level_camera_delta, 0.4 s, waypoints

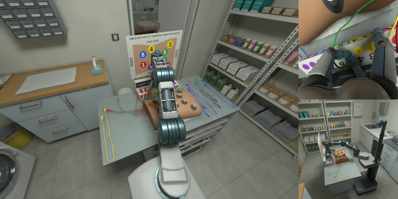R 69 598 762, 5 100 0, -72 4 70, 3, tips 0 -11 156, 97 0 156, 0 12 157, -97 0 156. Base. Camera 1570, 0 71 71, 100 0 0

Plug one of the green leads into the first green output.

R502502501499500500497t500522486i500500500m500466475r500500500 B500500500
